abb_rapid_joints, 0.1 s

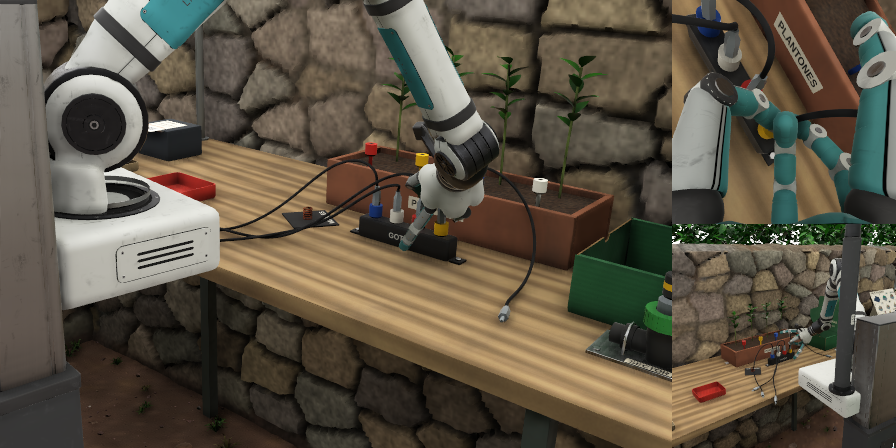R joints 25 36 112 84 50 -26, 649 -60 92, 57 58 -59, 50 -81 -31, 10, tips 0 -15 128, 85 -28 147, 6 6 140, 10 -12 118, -89 -29 146. Torso joints 691. Base. Camera -331 -832 476, 65 69 -33, 73 -68 4
MoveAbsJ [24.8,35.7,111.8,83.9,50.1,-26.3], vmax, fine, tool0;
g_MoveTo 10.2;
Set_thumb [0.0,-14.9,128.1];
Set_index [85.2,-27.9,146.9];
Set_middle [5.5,6.2,139.7];
Set_ring [10.3,-12.4,118.1];
Set_little [-89.5,-29.4,145.5];
Set_torso [690.9];
Set_base [0.0,0.0,0.0];

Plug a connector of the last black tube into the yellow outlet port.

MoveAbsJ [26.6,32.8,114.0,81.6,51.3,-25.4], vmax, fine, tool0;
g_MoveTo 1.0;
Set_thumb [0.0,-12.9,132.1];
Set_index [112.2,-36.9,128.9];
Set_middle [8.5,12.1,132.7];
Set_ring [-5.7,7.6,131.1];
Set_little [-110.5,-36.4,130.5];
Set_base [-0.1,0.1,0.0];
